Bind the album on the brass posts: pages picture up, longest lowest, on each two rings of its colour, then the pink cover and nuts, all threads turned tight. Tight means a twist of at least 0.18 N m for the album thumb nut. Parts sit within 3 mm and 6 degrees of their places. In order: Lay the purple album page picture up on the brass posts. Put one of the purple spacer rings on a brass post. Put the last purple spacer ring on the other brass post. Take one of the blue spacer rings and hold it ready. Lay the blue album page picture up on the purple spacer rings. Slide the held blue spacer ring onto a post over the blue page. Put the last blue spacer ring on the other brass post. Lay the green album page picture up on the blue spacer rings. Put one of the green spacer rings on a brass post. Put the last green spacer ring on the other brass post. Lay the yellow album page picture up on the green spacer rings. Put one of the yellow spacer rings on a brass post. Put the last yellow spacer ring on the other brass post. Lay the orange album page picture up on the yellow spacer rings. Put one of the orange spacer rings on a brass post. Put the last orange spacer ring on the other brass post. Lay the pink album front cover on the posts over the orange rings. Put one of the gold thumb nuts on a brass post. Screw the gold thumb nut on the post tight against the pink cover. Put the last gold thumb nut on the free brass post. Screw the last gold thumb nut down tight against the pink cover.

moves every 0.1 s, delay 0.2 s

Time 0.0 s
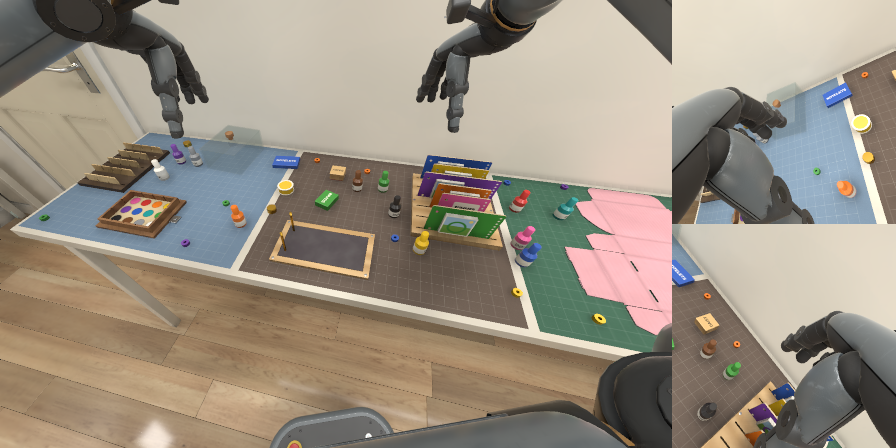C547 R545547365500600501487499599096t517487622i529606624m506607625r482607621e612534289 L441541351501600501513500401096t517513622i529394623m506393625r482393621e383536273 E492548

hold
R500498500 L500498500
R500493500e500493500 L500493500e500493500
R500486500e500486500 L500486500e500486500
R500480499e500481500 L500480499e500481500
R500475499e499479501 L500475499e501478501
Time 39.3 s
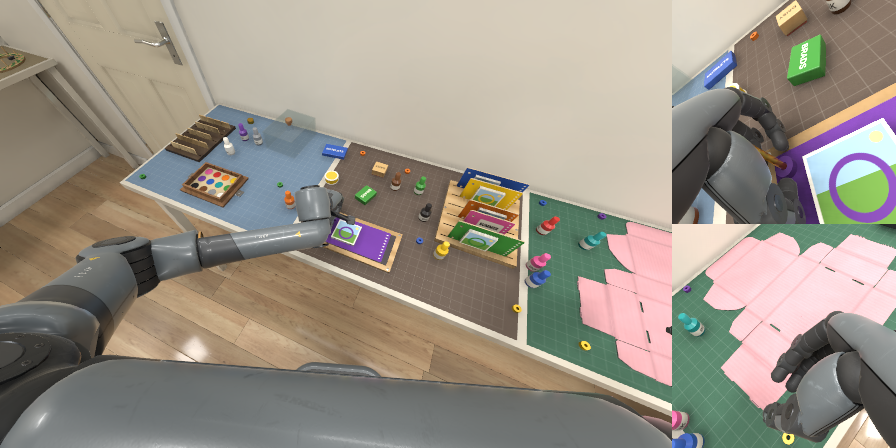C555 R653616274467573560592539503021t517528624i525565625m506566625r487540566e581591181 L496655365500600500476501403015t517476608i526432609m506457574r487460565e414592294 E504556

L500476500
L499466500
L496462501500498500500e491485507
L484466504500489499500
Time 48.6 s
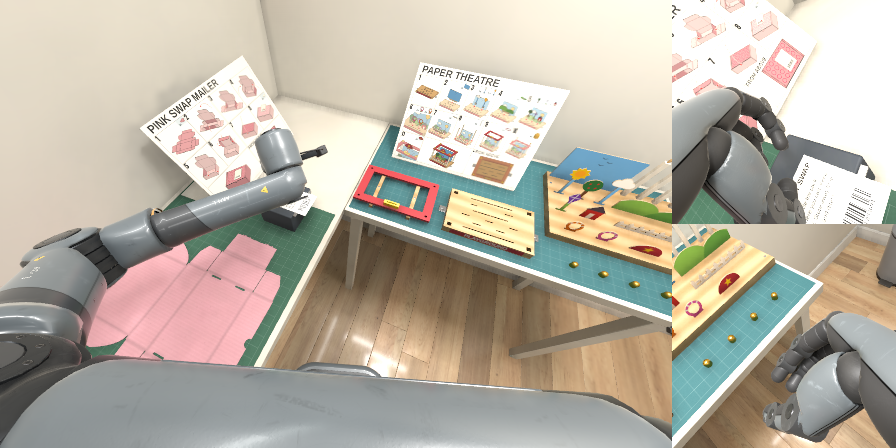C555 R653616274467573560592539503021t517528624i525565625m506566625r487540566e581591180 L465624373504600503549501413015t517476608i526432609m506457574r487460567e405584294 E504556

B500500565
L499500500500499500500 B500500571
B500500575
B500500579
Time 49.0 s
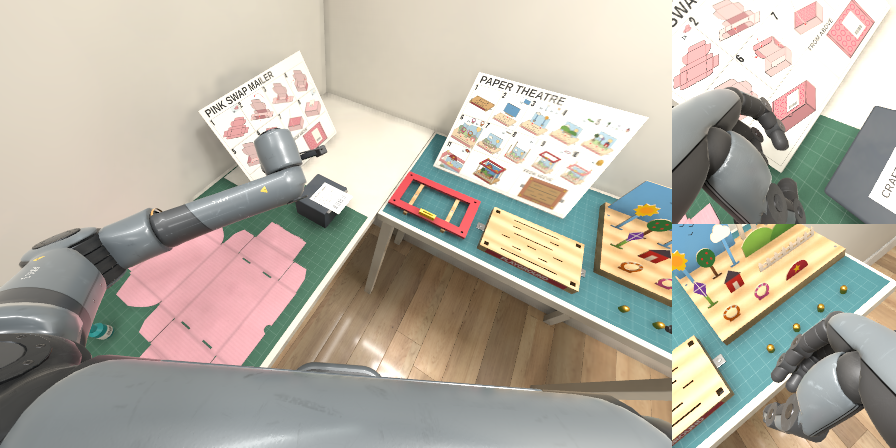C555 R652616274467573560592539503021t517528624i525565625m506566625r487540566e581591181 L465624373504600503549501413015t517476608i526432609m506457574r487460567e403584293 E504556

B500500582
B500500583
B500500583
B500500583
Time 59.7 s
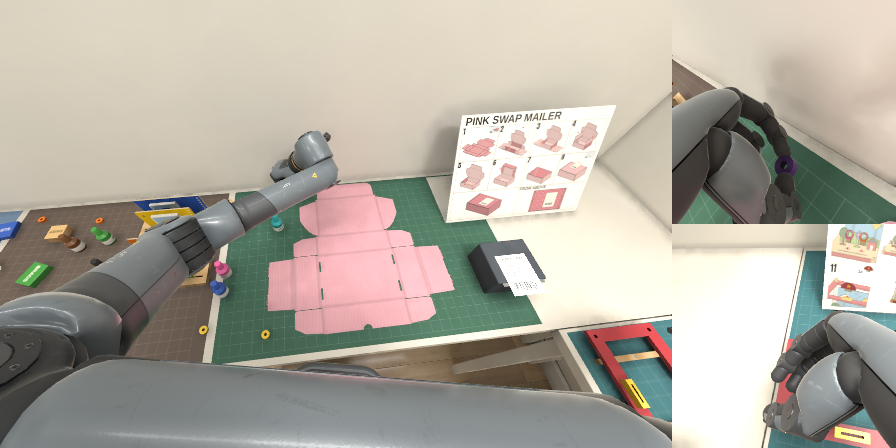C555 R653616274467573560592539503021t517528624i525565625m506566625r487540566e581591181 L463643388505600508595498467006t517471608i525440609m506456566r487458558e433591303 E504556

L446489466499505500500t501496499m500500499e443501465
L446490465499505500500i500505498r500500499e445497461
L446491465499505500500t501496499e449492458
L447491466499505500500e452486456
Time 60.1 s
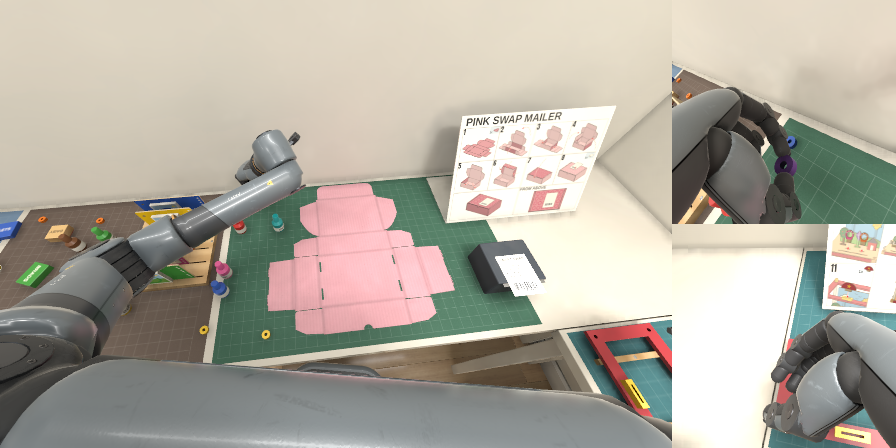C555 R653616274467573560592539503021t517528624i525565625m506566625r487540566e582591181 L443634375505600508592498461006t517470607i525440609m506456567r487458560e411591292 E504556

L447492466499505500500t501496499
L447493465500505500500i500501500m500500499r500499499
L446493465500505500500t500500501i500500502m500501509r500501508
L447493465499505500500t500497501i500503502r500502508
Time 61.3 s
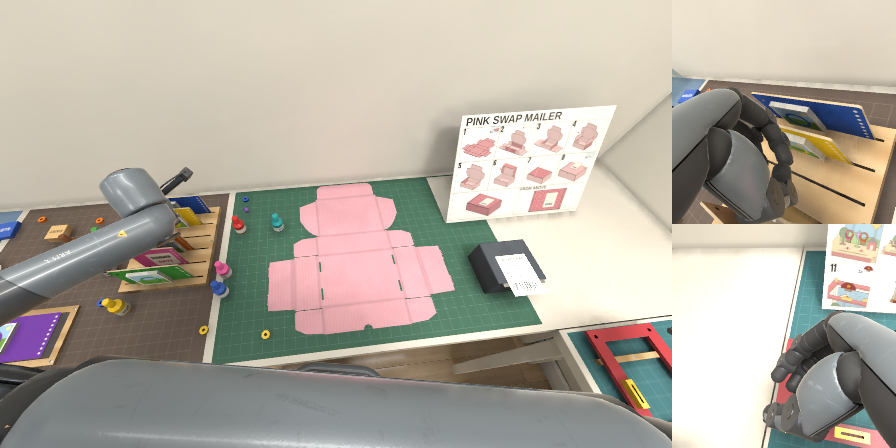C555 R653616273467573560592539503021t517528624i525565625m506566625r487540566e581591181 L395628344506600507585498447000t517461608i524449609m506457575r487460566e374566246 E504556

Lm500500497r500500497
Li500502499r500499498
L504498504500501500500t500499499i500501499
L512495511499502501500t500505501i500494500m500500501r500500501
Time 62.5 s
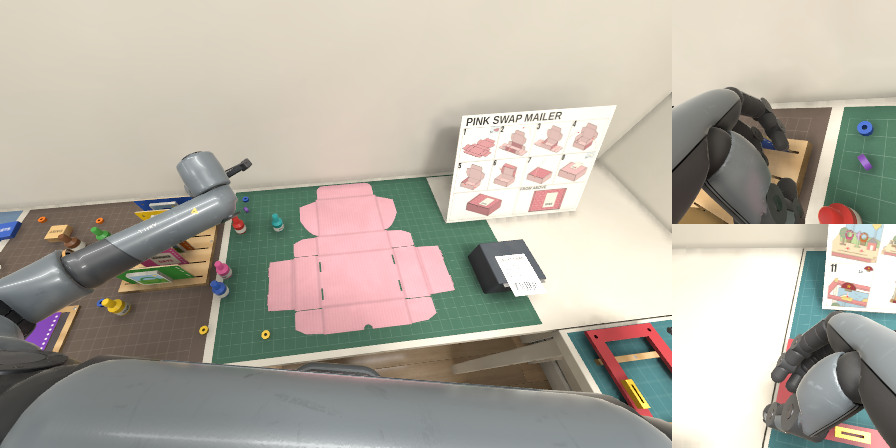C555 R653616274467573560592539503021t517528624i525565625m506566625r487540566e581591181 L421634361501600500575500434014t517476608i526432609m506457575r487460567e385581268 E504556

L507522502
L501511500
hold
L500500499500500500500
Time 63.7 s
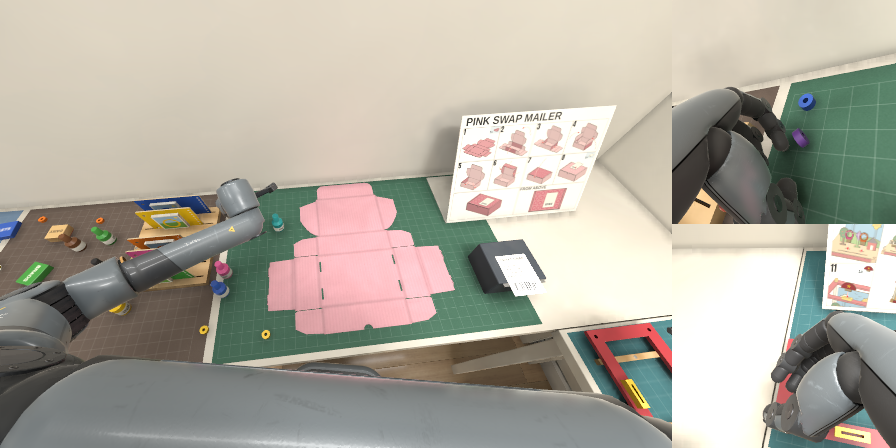C555 R653616274467573560592539503021t517528624i525565625m506566625r487540566e581591181 L428654364500600500573500431015t517476607i526432609m506457575r487460567e394590274 E504556

L506498506
L506498506
L506498506
L505496506
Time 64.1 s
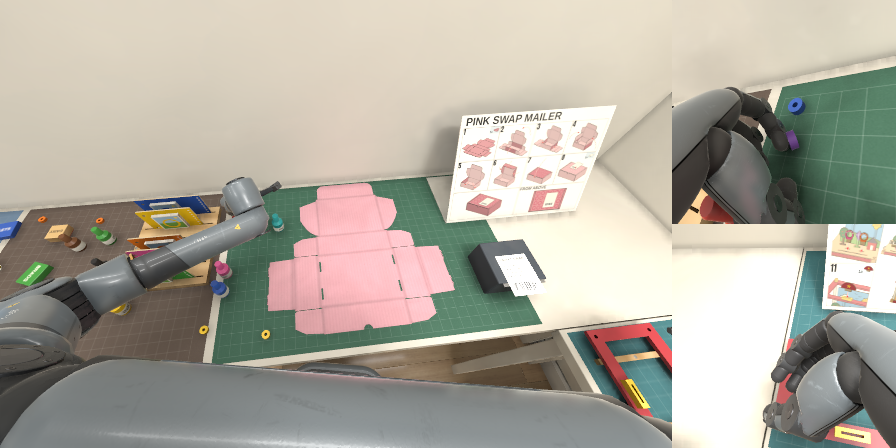C555 R653616274467573560592539503021t517528624i525565625m506566625r487540566e581591181 L431654366500600500573500431015t517476607i526432609m506457575r487460567e396592276 E504556

L504492506
L503487505
L502481502e496493504
L501481500
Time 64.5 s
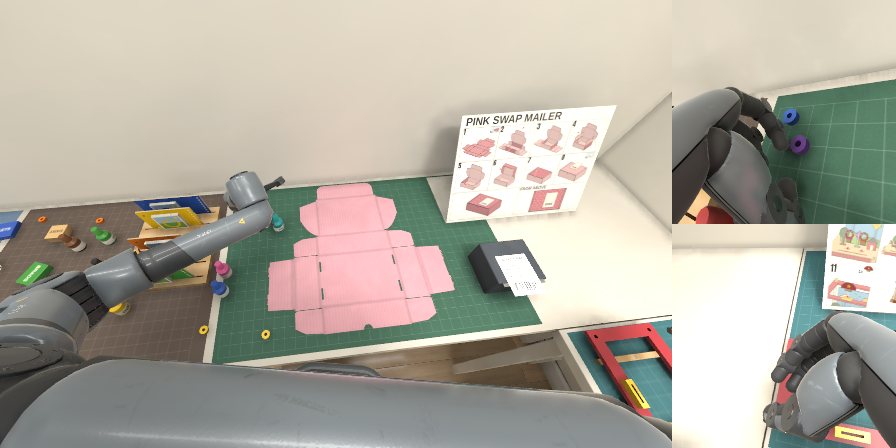C555 R653616274467573560592539503021t517528624i525565625m506566625r487540566e581591181 L433652369500600500573500431015t517476607i526432609m506457575r487460567e398592278 E504556

L500489499
hold
hold
L499499503500507500500
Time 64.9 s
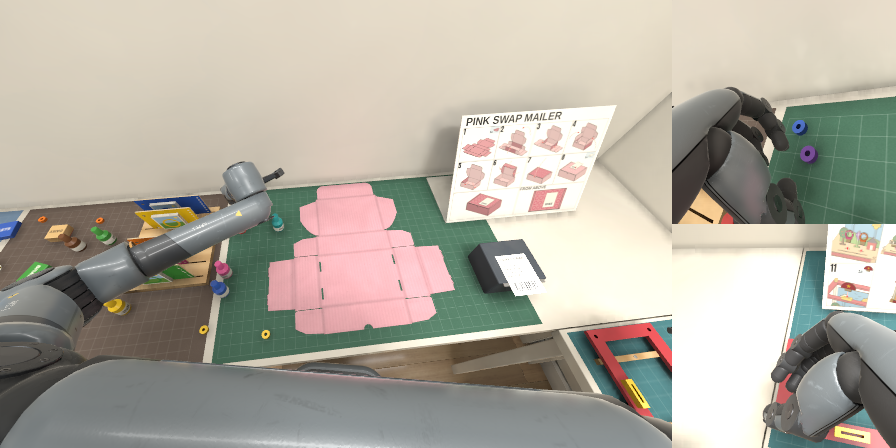C555 R653616274467573560592539503021t517528624i525565625m506566625r487540566e581591181 L433646369500600500573500431015t517476607i526432609m506457575r487460567e396590279 E504556

L498498505500515500500
L496498507500523500500
L496499510500529500500
L495499511500532499500e482478495
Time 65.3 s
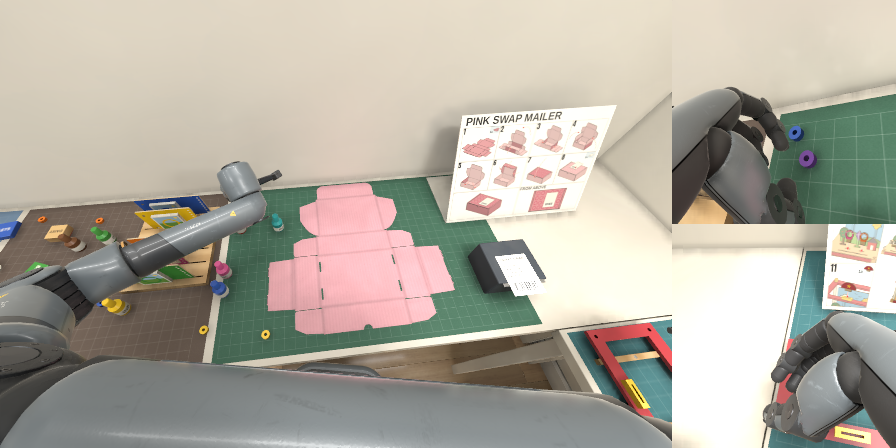C555 R653616274467573560592539503021t517528624i525565625m506566625r487540566e581591181 L433645371500600500562500421015t517476607i526432609m506457575r487460567e394588278 E504556

L496501511500532499500
L497508508500524500500
L498514505500515500500
L499511503500507499500
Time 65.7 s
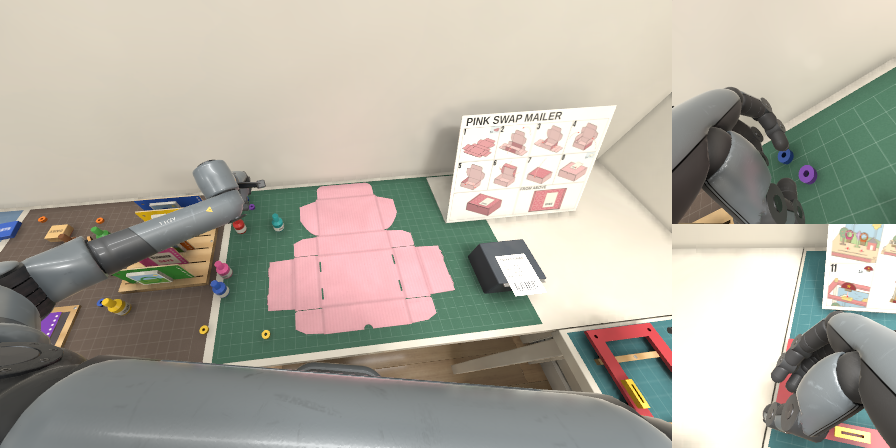C555 R653616274467573560592539503021t517528624i525565625m506566625r487540566e582591181 L431646375500600500521500402015t517476607i526432609m506457575r487460567e388580276 E504556

hold
hold
hold
L500507499
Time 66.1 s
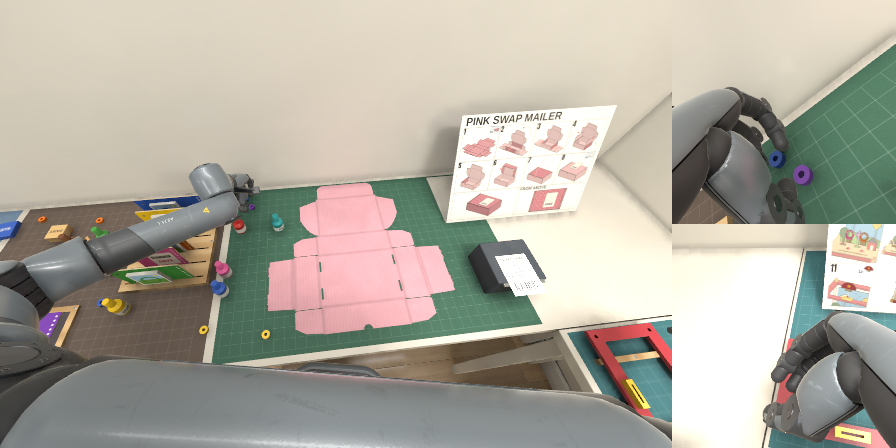C555 R653616274467573560592539503021t517528624i525565625m506566625r487540566e581591181 L431649376500600500511500401015t517476607i526432609m506457575r487460567e388580276 E504556

L500515499
L500518499
L500516500
L500513500
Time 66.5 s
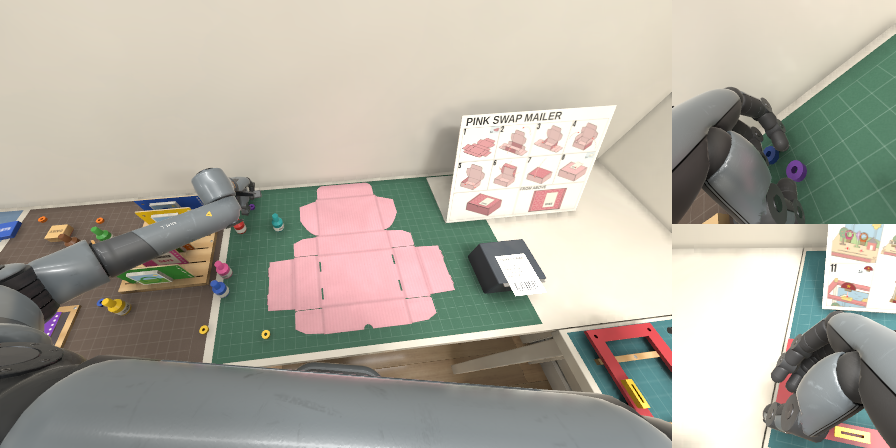C555 R653616274467573560592539503021t517528624i525565625m506566625r487540566e581591181 L431653376500600500512500401015t517476607i526432609m506457575r487460567e388581276 E504556

L500509500
L500505500
Li500499500
hold
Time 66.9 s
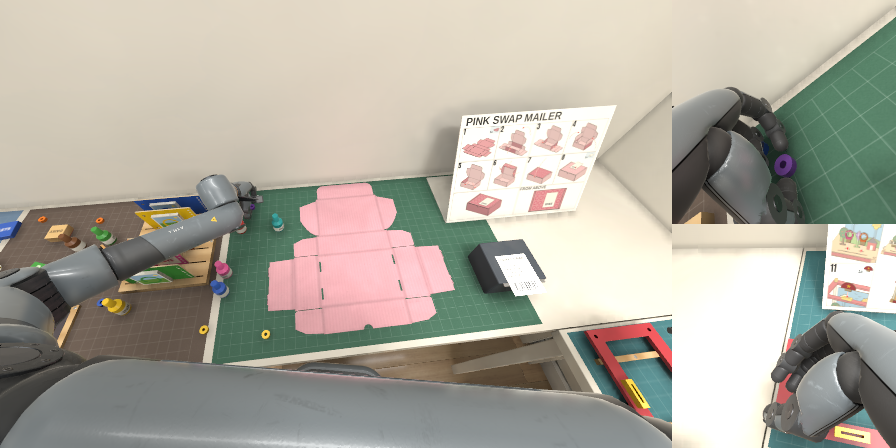C555 R653616274467573560592539503021t517528624i525565625m506566625r487540566e581591181 L431658377500600500512500401014t517476607i526433609m506457575r487460567e390584276 E504556

Lt500498501i500502501
Lt500496501i499504501
hold
Lt500496500i499505500
Li499505500
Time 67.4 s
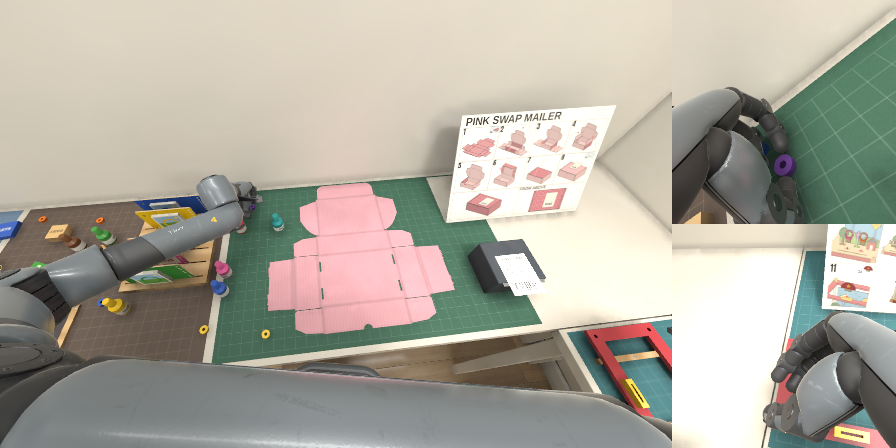C555 R653616274467573560592539503021t517528624i525565625m506566625r487540566e581591181 L431658377500600500512500401012t517474608i526435609m506457575r487460567e390584276 E504556

Lt500497500i499505500
Li499505500
Lt500501500i500501500
Lt501499499i500501499m500500498r500500499
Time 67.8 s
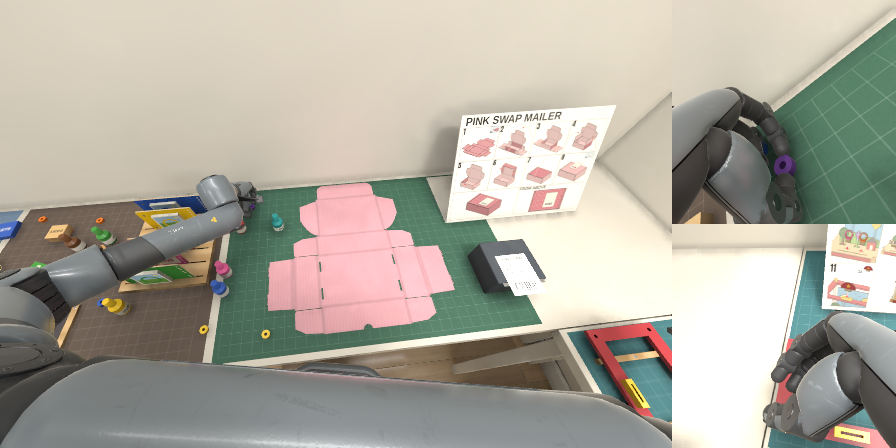C555 R653616274467573560592539503021t517528624i525565625m506566625r487540566e581591181 L431658377500600500512500401006t517471607i525440609m506457575r487460567e390584276 E504556

Lt501498499i500502499m500500497r500500497
Lt501497499i500503499m500500497
Lm500500497r500500497
Li500504499m500500497r500500497
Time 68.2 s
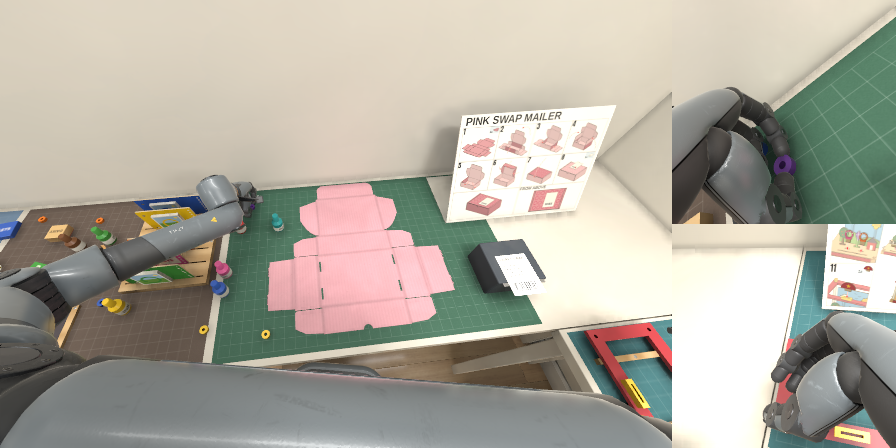C555 R653616274467573560592539503021t517528624i525565625m506566625r487540566e581591181 L431658377500600500512500401005t517470607i525441608m506457573r487460565e390584276 E504556

hold
Lt500497500m500500497r500500497
L499502499
L499498499m500500497r500499498
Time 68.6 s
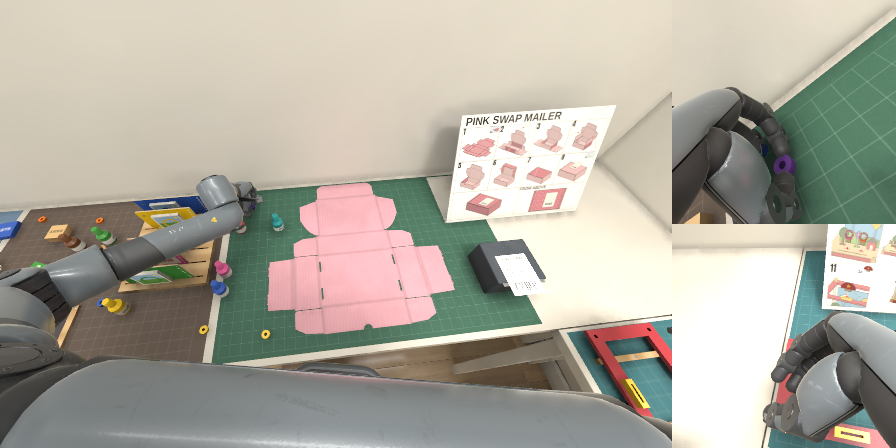C555 R653616274467573560592539503021t517528624i525565625m506566625r487540566e581591181 L431658377500600500512500401005t517470607i525441608m506456570r487460561e390584276 E504556

L499491499
L500480500
L500469500m500499498r500499499
L500456500e488476502
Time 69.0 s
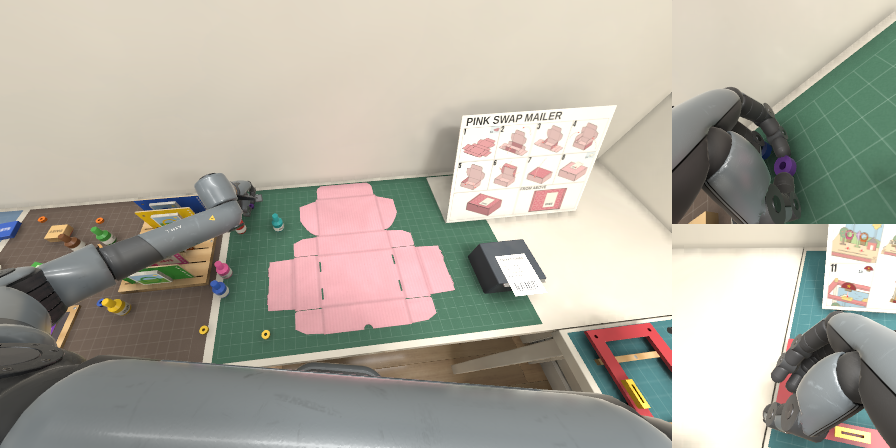C555 R653616274467573560592539503021t517528624i525565625m506566625r487540566e582591181 L430655376500600500512500401005t517470607i525441609m506456566r487459559e390583276 E504556

L500446499e486470502
L499439500
L497440498
L487444492500499501500
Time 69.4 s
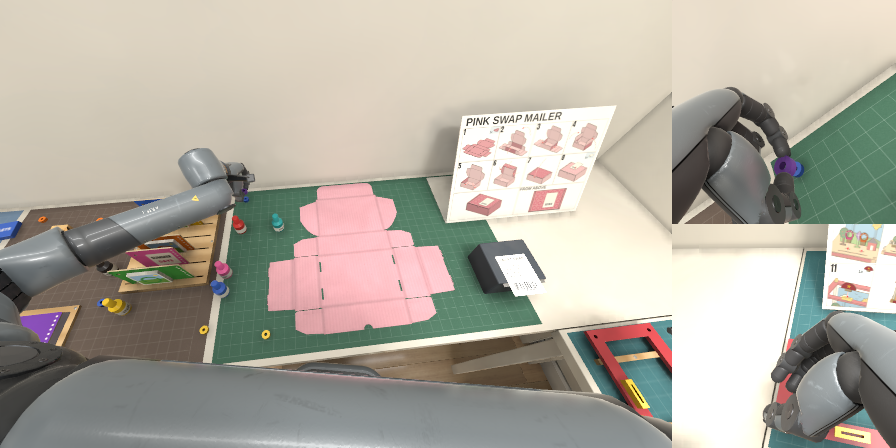C555 R653616274467573560592539503021t517528624i525565625m506566625r487540566e581591181 L431635376500600500512500401005t517470607i525441609m506455565r487458558e385574276 E504556

L476452483500497500500
L462468474499496500500
L453481468499495500500e483441460
L450489465499495500500
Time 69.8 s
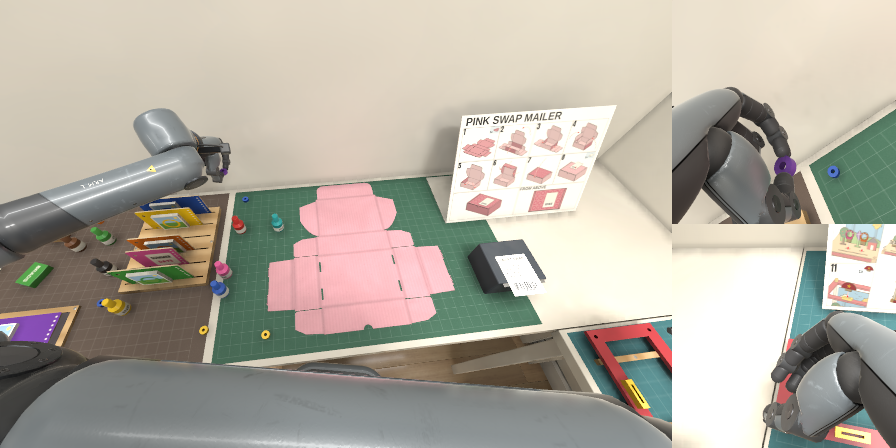C555 R652616274467573560592539503021t517528624i525565625m506566625r487540566e581591181 L425615372500600501514501401005t517470607i525441609m506455565r487458558e378560271 E504556

L451491466499495500500
L452493466499495500500e520412476
L450493465500495500500e530420481
L448492464500494500500e530441481
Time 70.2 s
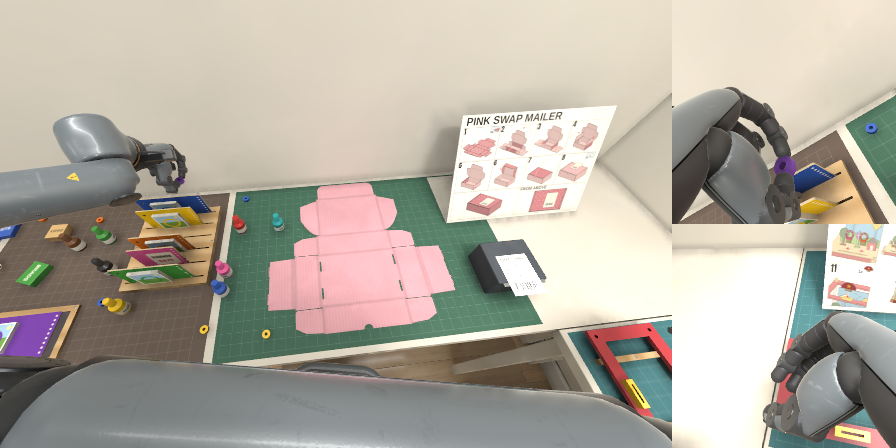C555 R653616274467573560592539503021t517528624i525565625m506566625r487540566e582591181 L403608357500600500521500402005t517470607i525441609m506455565r487458558e375530256 E504556

L448493464500494500500
L449495464500495499500
L449496463499495500500
L450498463499495500500
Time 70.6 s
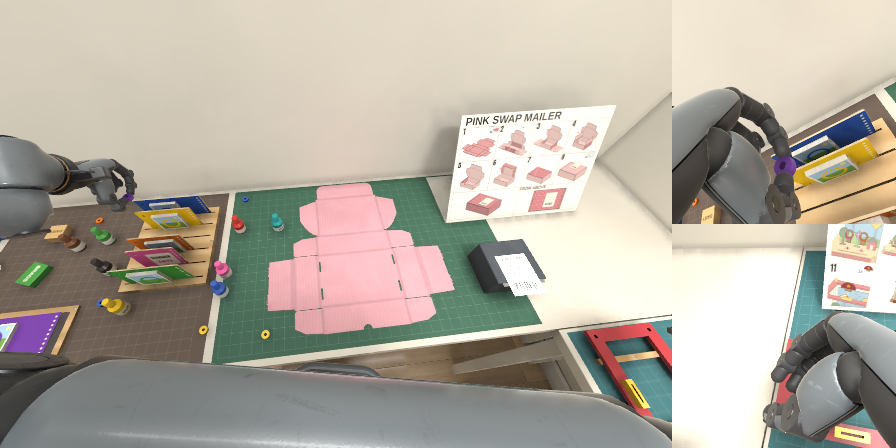C555 R652616274467573560592539503021t517528624i525565625m506566625r487540566e581591181 L381605341500600501529501404005t517470607i525441609m506455565r487458558e386504247 E504556

L451499463500495500500
L451500463500494500500
L451501463499494500500
L451502462499495500500t501496499i500504499
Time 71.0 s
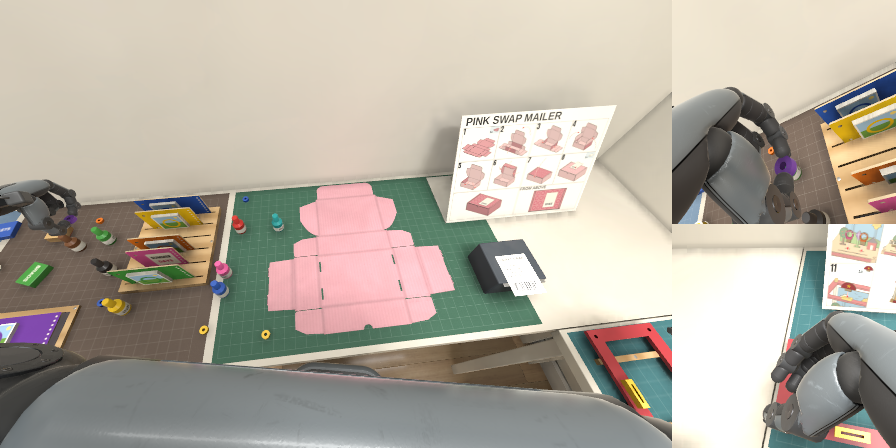C555 R653616274467573560592539503021t517528624i525565625m506566625r487540566e581591181 L362604327500600500535500406005t517470607i525441609m506455565r487458558e390500238 E504556

L451503462500495500500
L452504462500495500500
L453505462500495501500
L453506462499494501500
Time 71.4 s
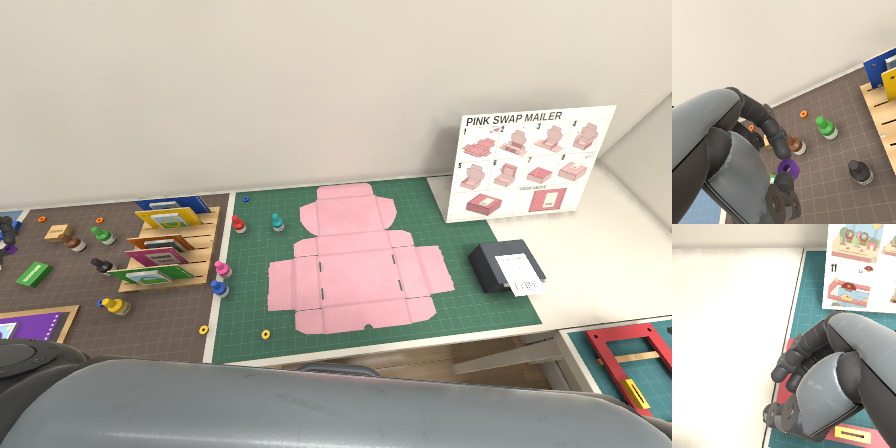C555 R653616274467573560592539503021t517528624i525565625m506566625r487540566e581591181 L338605309501600500543500410004t517470608i525442609m506455565r487458558e390500233 E504556

L453507462499494500500
L452508462500495500500
L453508462500495500500
L453509461500494501500
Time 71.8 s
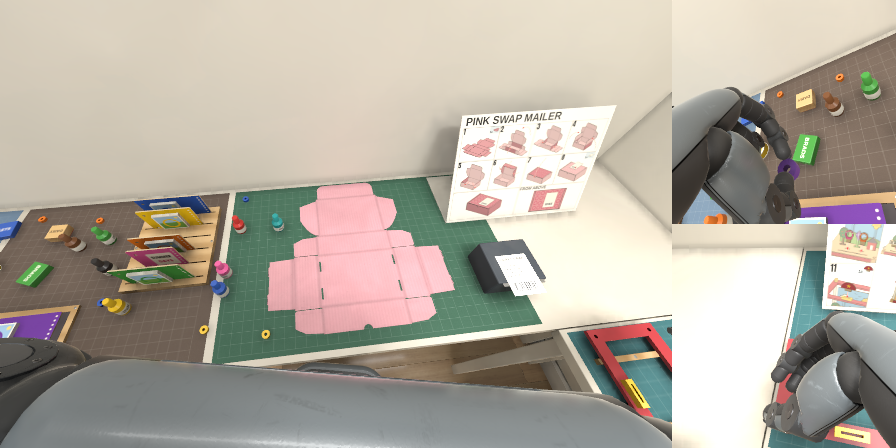C555 R653616274467573560592539503021t517528624i525565625m506566625r487540566e581591181 L318607292501600500550500414004t517470608i525442609m506455565r487458558e387504233 E504556

L454510461500494501500
L459518466500495500500
L466528472499496500500
L478539483499497501500
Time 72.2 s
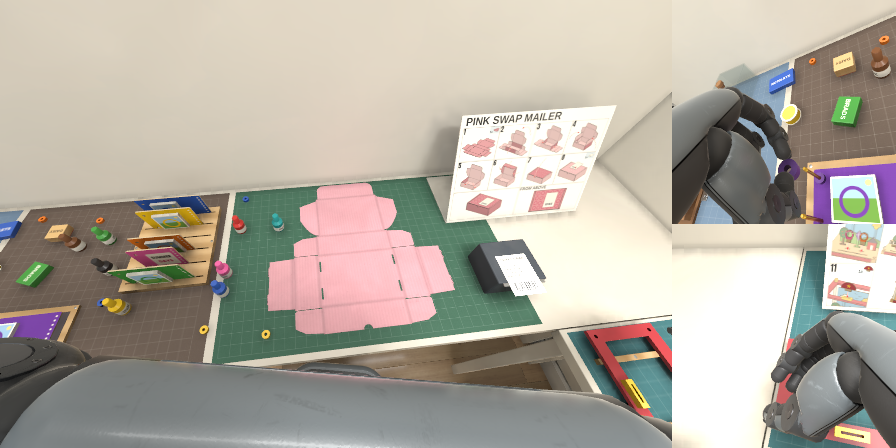C555 R653616274467573560592539503021t517528624i525565625m506566625r487540566e581591181 L298612276501600501557500418004t517470608i525442609m506455565r487458558e381512237 E504556

L489545492
L497542498
L501533500
L501518500
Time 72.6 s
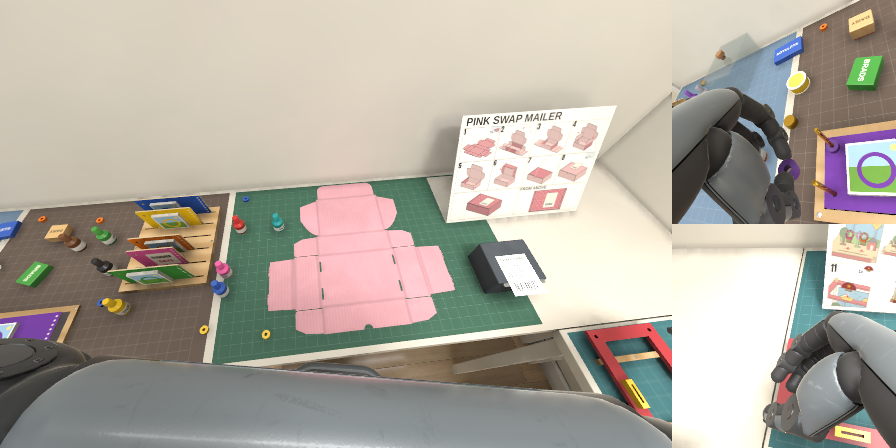C555 R653616274467573560592539503021t517528624i525565625m506566625r487540566e582591181 L290628269501600500559500419004t517470608i525442609m506455565r487458558e375528246 E504556

L501506500
hold
hold
L499498500504500496500
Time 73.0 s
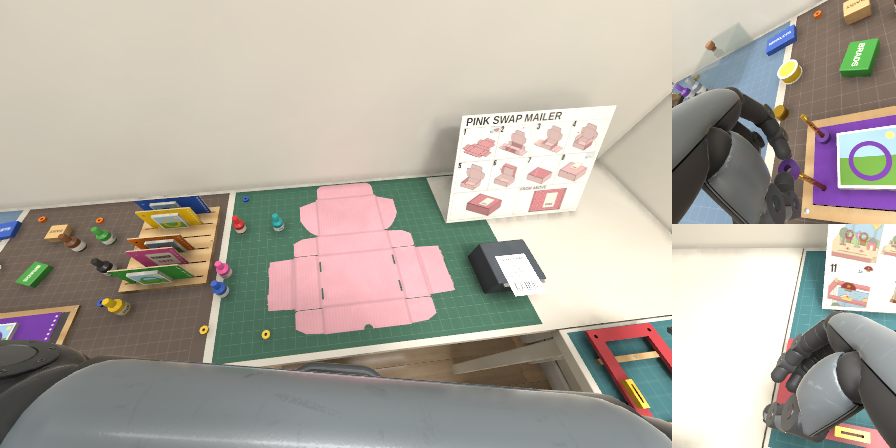C555 R653616274467573560592539503021t517528624i525565625m506566625r487540566e582591181 L290635269500600500560500420004t517470608i525442609m506455565r487458558e373535250 E504556

L498496500507500491500e496519497
L499496500508500489500
L499497498508499489500
L500498500506500493500
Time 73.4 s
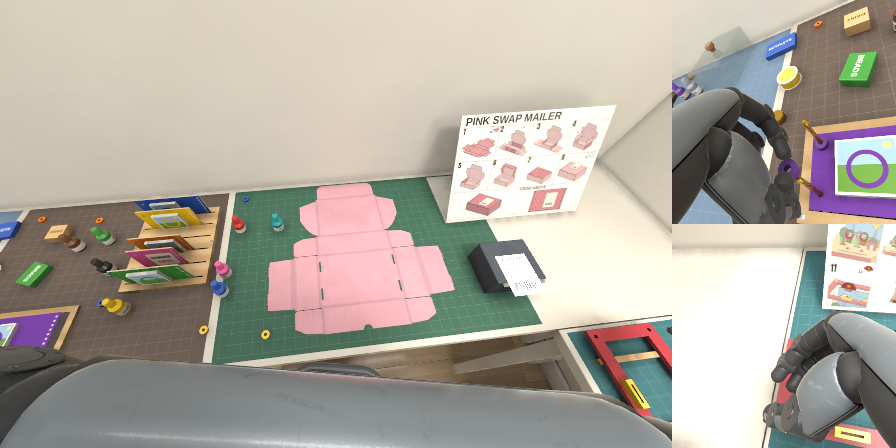C555 R653616274467573560592539503021t517528624i525565625m506566625r487540566e581591181 L290634270509599506559500420004t517470608i525442609m506455565r487458558e372538249 E504556

hold
hold
hold
L501504500499500500500
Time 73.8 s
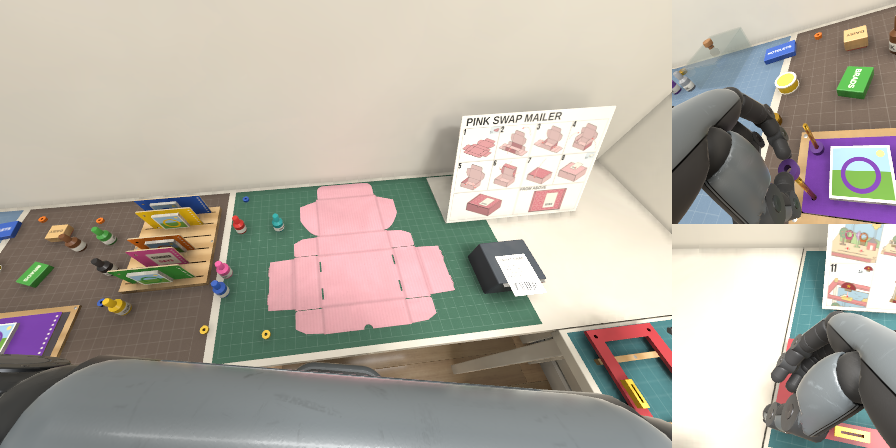C555 R653616274467573560592539503021t517528624i525565625m506566625r487540566e582591181 L290633270517598513559500420004t517470608i525442609m506455565r487458558e372546248 E504556

L501508500498500500500
L501509500498500500500
L500508500
L501510500
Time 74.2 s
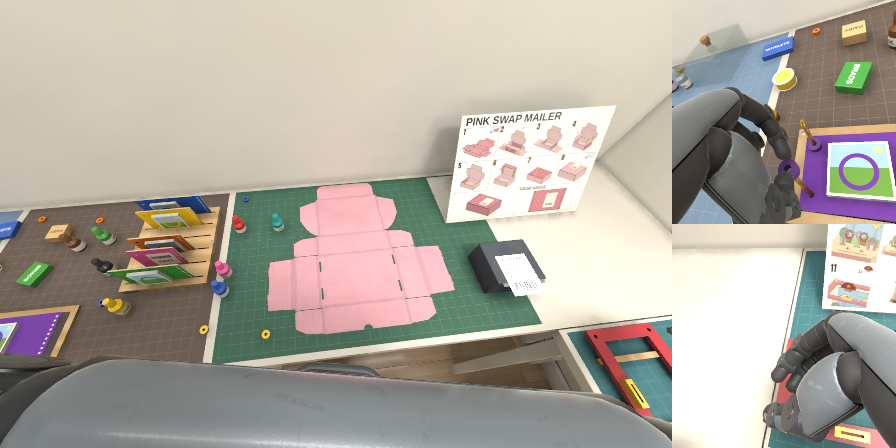C555 R653616274467573560592539503021t517528624i525565625m506566625r487540566e581591181 L290635270517598511559499420004t517470608i525442609m506455565r487458558e372547249 E504556

L501513500
L500518500
L500523500
L499525500
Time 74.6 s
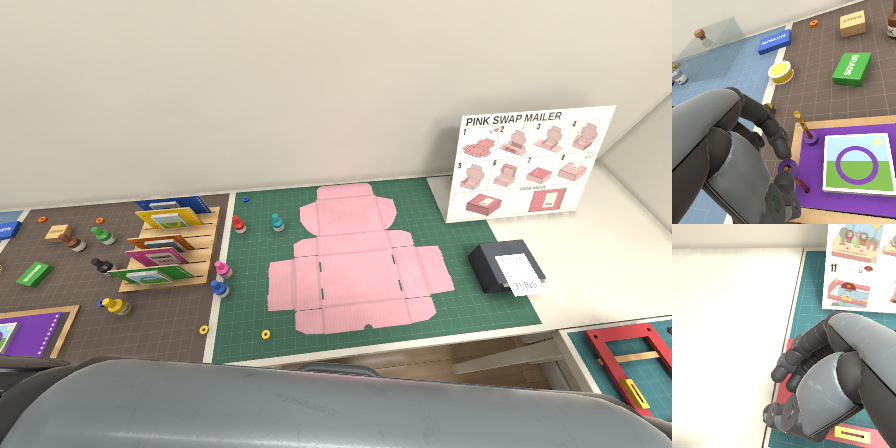C555 R653616274467573560592539503021t517528624i525565625m506566625r487540566e581591181 L291640270517598511560498420004t517470608i525442609m506455565r487458558e372550249 E504556

L499524500
L500519500
L500512500t501497499
L500505500t500499500i500501500
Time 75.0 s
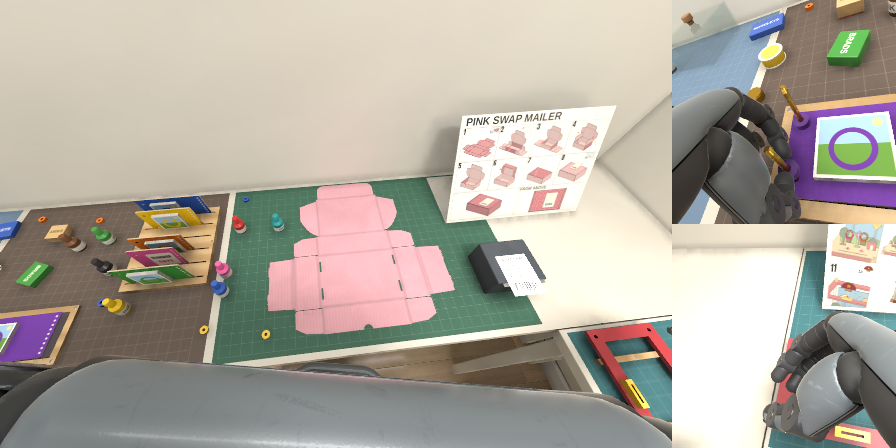C555 R653616274467573560592539503021t517528624i525565625m506566625r487540566e582591181 L291651269517598511560498420004t517470608i525442609m506455565r487458558e374564246 E504556

Lt500501500i500499500
Lt500502500i500498500
Lt500503500i500497500
Lt500507501i501492500m500501504r500501503
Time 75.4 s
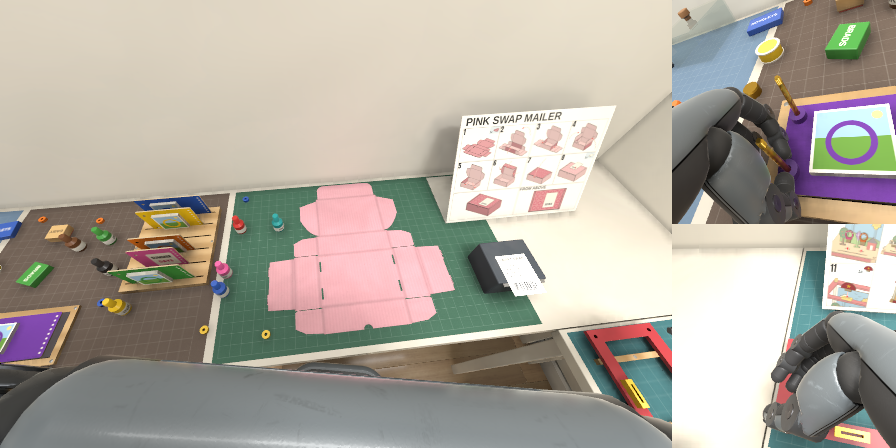C555 R653616274467573560592539503021t517528624i525565625m506566625r487540566e581591181 L290653270517598511560498420005t517470608i525442609m506455565r487458558e375569244 E504556

L500500500t501505500i501491500m500501507r500501505
Lt501502500m500501507r500501506
Lt500500499m500500505r500501505
Lm500500503
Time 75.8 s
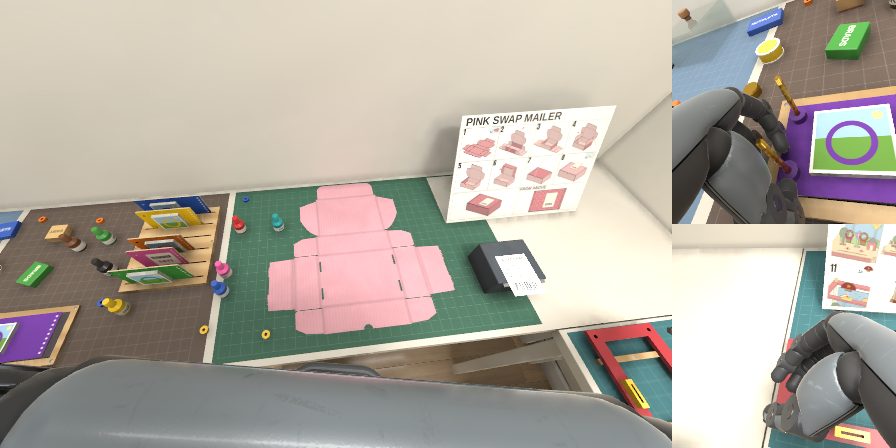C555 R653616274467573560592539503021t517528624i525565625m506566625r487540566e581591181 L290653270517598511560499420014t517476608i526434609m506457568r487459561e375569244 E504556

Lm500499502r500500502
Lr500500501
Lm500500501
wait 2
L500487500
L500474500
